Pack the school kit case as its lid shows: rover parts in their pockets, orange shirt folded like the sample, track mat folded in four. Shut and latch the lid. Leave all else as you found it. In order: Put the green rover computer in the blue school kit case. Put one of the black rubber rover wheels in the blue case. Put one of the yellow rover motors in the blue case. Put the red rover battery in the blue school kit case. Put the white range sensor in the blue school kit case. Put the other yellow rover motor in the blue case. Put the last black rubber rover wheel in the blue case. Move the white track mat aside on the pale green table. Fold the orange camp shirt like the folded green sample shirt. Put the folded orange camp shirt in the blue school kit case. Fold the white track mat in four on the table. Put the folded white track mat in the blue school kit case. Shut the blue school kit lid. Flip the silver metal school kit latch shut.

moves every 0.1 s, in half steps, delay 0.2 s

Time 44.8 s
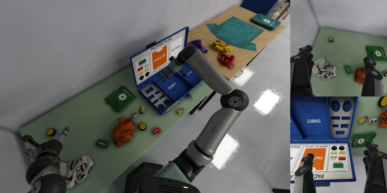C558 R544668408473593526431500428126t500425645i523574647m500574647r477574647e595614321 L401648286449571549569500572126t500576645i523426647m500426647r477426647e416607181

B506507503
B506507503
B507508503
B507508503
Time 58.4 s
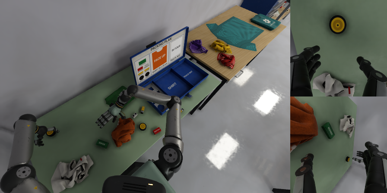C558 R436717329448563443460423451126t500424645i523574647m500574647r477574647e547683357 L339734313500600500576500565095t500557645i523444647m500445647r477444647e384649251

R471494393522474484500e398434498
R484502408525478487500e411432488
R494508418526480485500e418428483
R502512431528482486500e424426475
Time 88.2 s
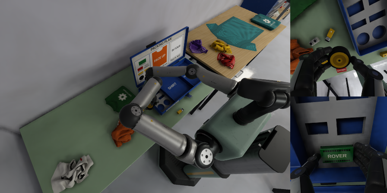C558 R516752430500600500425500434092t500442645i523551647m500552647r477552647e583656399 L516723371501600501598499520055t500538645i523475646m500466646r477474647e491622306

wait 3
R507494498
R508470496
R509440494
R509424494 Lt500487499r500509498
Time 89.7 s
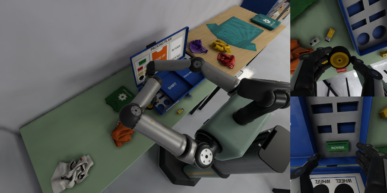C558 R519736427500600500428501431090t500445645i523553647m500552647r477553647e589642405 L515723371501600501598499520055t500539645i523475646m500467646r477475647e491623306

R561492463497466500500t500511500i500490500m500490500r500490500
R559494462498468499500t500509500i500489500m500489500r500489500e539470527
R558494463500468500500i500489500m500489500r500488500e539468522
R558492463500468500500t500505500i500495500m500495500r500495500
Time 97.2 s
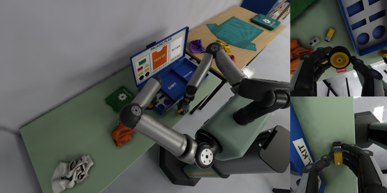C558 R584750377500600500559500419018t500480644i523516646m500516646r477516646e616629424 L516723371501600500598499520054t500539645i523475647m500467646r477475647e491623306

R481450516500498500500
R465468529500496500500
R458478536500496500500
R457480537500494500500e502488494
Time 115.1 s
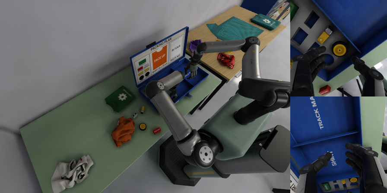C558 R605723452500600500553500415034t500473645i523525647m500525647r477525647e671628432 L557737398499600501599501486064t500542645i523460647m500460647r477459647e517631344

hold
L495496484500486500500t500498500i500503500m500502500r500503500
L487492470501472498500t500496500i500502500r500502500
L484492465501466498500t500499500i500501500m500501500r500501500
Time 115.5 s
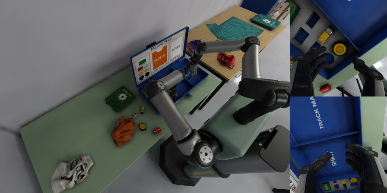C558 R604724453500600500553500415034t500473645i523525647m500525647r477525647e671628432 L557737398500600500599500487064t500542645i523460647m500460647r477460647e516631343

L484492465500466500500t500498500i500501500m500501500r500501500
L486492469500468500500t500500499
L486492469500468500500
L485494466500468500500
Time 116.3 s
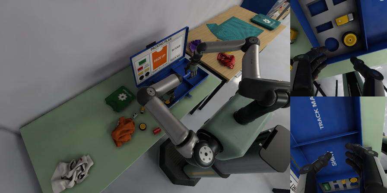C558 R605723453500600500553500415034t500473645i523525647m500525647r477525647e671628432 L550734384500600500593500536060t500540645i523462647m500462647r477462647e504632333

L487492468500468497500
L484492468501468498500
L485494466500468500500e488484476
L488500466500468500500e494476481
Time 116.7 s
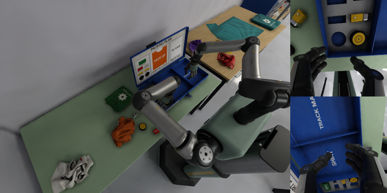C558 R605724453500600500553500415034t500473645i523525647m500525647r477525647e671628432 L547733378501600500581499558060t500540645i523462647m500462647r477462647e499633327

L489502464500468500500e490488480
L491506463500468500500
L492508461500468500500
L491508463500468500500
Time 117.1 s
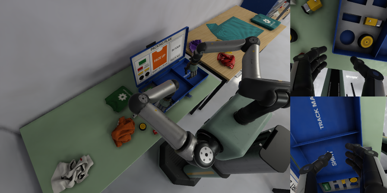C558 R605723453500600500553500415034t500473645i523525647m500525647r477525647e671628432 L545733372500600500567499575060t500540645i523462647m500462647r477462647e497629323

L491508463500470500500
L491506463500470500500
L489506462500468500500
L489508462500468500500
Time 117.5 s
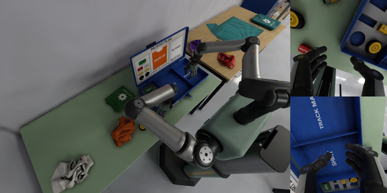C558 R604724453500600500553500415034t500473645i523525647m500525647r477525647e671628432 L542735363500600500544499590060t500540645i523462647m500462647r477462647e492632316

L491508463500468500500
L492508464500468500500
L491508463500468500500
L491506463500468500500
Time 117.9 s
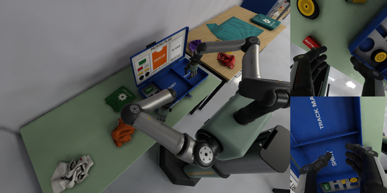C558 R604723452500600500553500415034t500473645i523525647m500525647r477525647e671628432 L540737355500600500520500598060t500540645i523462647m500462647r477462647e488635310

L491506463500468500500
L491508463500468500500e487502470
L491508463500470500500
L491506463500470500500
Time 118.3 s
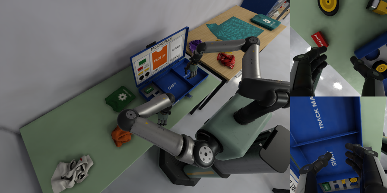C558 R604723452500600500553500415034t500473645i523525647m500525647r477525647e671628432 L538739347500600500495500600060t500540645i523462647m500462647r477462647e485636304

L492506464500468500500
L491508463500468500500
L491508463500468500500
L491506463500468500500
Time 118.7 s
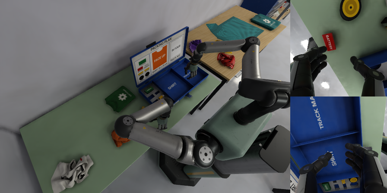C558 R604723452500600500553500415034t500473645i523525647m500525647r477525647e671628432 L536740340500600500474500597060t500540645i523462647m500462647r477462647e483638299

L491506466500470500500
L496504479500482500500
hold
hold
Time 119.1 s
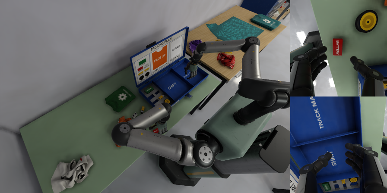C558 R604723452500600500553500415034t500473645i523525647m500525647r477525647e671628432 L533742332500600500450500587060t500540645i523462647m500462647r477462647e481641290

hold
hold
L500500497t500498501i500502500m500502500r500502500
L500504497t500495501i500505500m500505500r500505500
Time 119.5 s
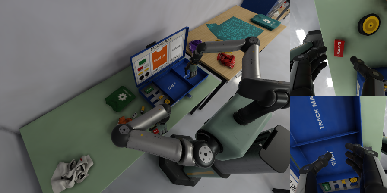C558 R604724453500600500553500415034t500473645i523525647m500525647r477525647e671628432 L533742332500600500450500587060t500540645i523462647m500462647r477462647e481641291

L500508497t500499500i500501499m500501500r500501499
L500510497t500495499i500503499m500503499r500503499
L500510497t500498500i500502500m500502500r500502500
L500510497t500497500r500501500
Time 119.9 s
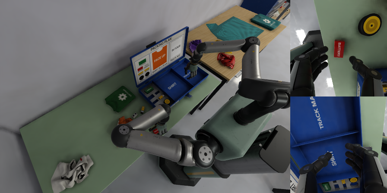C558 R604723452500600500553500415034t500473645i523525647m500525647r477525647e671628432 L533744332500600500450500587054t500537645i523465646m500465646r477465646e481642291

L498510496t500492499i500504500m500504500r500504500
L498510496t500499500i500501500m500501500r500501500
L498510499t500501500
L498510499500498500500i500499500
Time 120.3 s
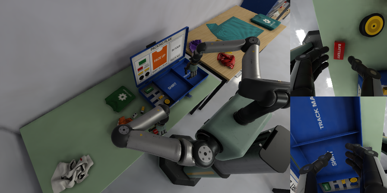C558 R604723452500600500553500415034t500473645i523525647m500525647r477525647e671628432 L533746332500600500450500587046t500532644i523468647m500468646r477468646e480644291

L500510497
L500510497
L500508497t500501500
L500508497
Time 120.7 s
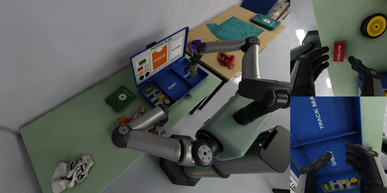C558 R604723452500600500553500415034t500473645i523525647m500525647r477525647e671628432 L532749332500600500449500586049t500534645i523467647m500467646r477467646e480646291

L500510497e500504503
L500510497e500504503
L500510500e501504506
L500510500
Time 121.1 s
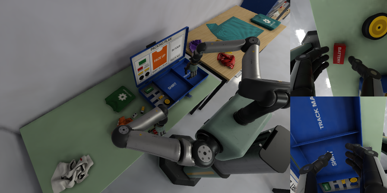C558 R604723452500600500553500415034t500473645i523525647m500525647r477525647e671628432 L532751332500600500449500586049t500534645i523467647m500467646r477467646e480647291

L501510498
L502510497
L501510498
L501510498
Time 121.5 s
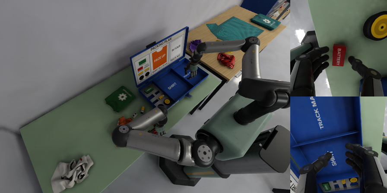C558 R604723452500600500553500415034t500473645i523525647m500525647r477525647e671628432 L532754332500600500449500586049t500534645i523467647m500467646r477467646e480648292

L501510498
L500508497
L500504497
hold
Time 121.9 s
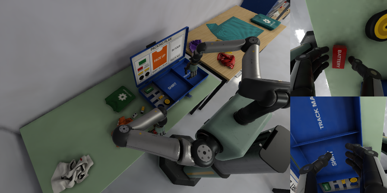C558 R604723452500600500553500415034t500473645i523525647m500525647r477525647e671628432 L532756332500600500449500586049t500534645i523467647m500467646r477467646e480650292

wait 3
L500498500
L502498501
hold
L501500498
hold
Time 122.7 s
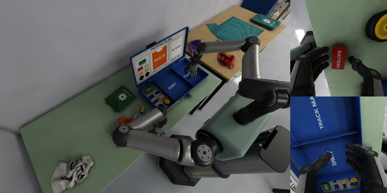C558 R604723452500600500553500415034t500473645i523525647m500525647r477525647e671628432 L532756332500600500449500586049t500534645i523467647m500467646r477467646e480650293

hold
Lt500498500i500503500m500503500r500502500
Lt500495500i500505500m500505500r500505500
Li500505500
Lt500495500i500505500m500505500r500505500
Lt500495500i500505500m500505500r500505500
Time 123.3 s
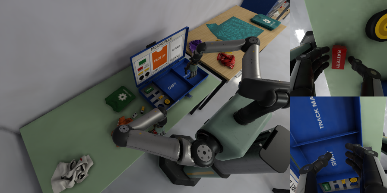C558 R604723452500600500553500415034t500473645i523525647m500525647r477525647e671628432 L532756332500600500449500586044t500532645i523470647m500470646r477470646e480650293

Lt500495500i500505500m500505500r500505500
Lt500496500i500505500m500505500r500504500
Lt500496500i500505500m500505500r500504500
Lt500501500i500502500m500501500r500505500
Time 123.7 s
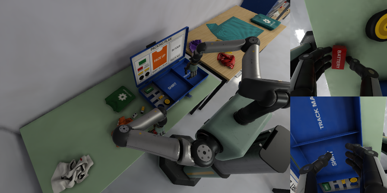C558 R604723452500600500553500415034t500473645i523525647m500525647r477525647e671628432 L532756332500600500449500586033t500527645i523476647m500476646r477476646e480650293

Lt500498500r500501500
Lt500494498i500503499m500502499r500501499
Lt500489497i500505499m500505499r500503499
Lt500488497r500504499
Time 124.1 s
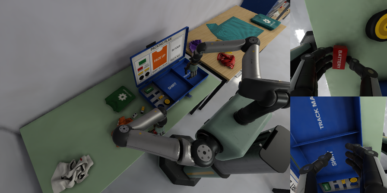C558 R604723452500600500553500415034t500473645i523525647m500525647r477525647e671628432 L532756332500600500449500586032t500527645i523478647m500477647r477477647e480650293

Li500506498m500506499r500505499
hold
Lm500506498
hold
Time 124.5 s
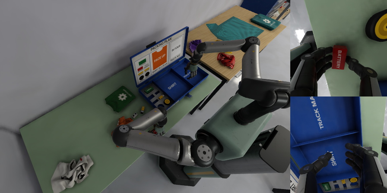C558 R604723452500600500553500415034t500473645i523525647m500525647r477525647e671628432 L532756332500600500449500586030t500525645i523478647m500478647r477477646e480650293

hold
L500470500
L500440503
L502428504
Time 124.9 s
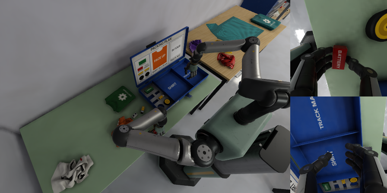C558 R604724452500600500553500415034t500473645i523525647m500525647r477525647e671628432 L532754332500600500449500586030t500525645i523478647m500478646r477477646e480648292

L500432507
L495450526500498500500
L491472548500496500500e509472524
L488480559500494500500
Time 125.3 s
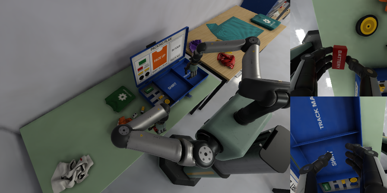C558 R605723452500600500553500415034t500473645i523525647m500525647r477525647e671628432 L532740335500600501449499586030t500525645i523478647m500478646r477477646e481640291

L488480559500494500500
L489480557500494500500
L489480557500494500500
L489486564
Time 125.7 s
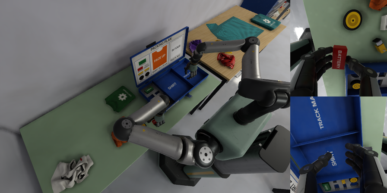C558 R604724453500600500553500415034t500473645i523525647m500525647r477525647e671628432 L529736349500600500445500584030t500525645i523478647m500478646r477477646e484636298

L491494571502496501500
L493498575502494501500
L493500575500494500500e523498555
L492498574501494498500
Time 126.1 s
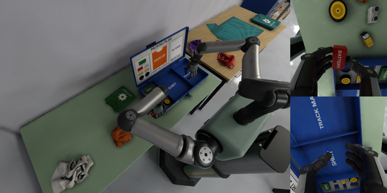C558 R604723452500600500553500415034t500473645i523525647m500525647r477525647e671628432 L527735365500600500442500581030t500525645i523478647m500478646r477477646e487635309

L492498577503494500500
L492498574502494501500
L493498572
L493498572500496500500
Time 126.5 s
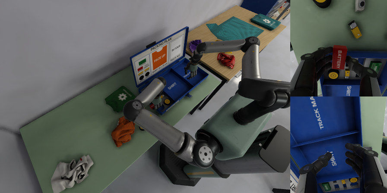C558 R604723452500600500553500415034t500473645i523525647m500525647r477525647e671628432 L525735382500600500438500579030t500525645i523478647m500478646r477477646e494635320

L492498574500494500500
L492498574502494501500
L493500572503494500500
L492518564
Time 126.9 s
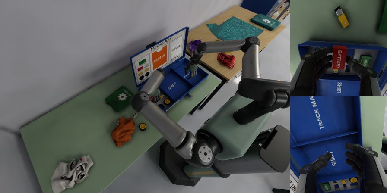C558 R604724453500600500553500415034t500473645i523525647m500525647r477525647e671628432 L524735399500600499435500576030t500525645i523478647m500478646r477477646e502637333

L491532551
L495522529502500501500
hold
hold
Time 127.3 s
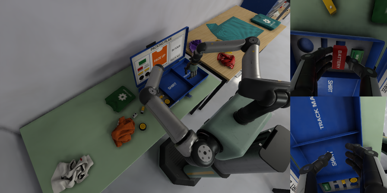C558 R604724453500600500553500415034t500473645i523525647m500525647r477525647e671628432 L522740411500600500434500575030t500525645i523478647m500478646r477477646e510642341

hold
hold
hold
L500502497
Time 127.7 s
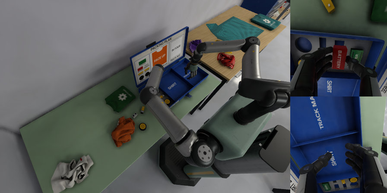C558 R604723452500600500553500415034t500473645i523525647m500525647r477525647e671628432 L522739411500600500434500575030t500525645i523478647m500478646r477477646e510642341

L500506497
L500508497
L500510497
L500510497
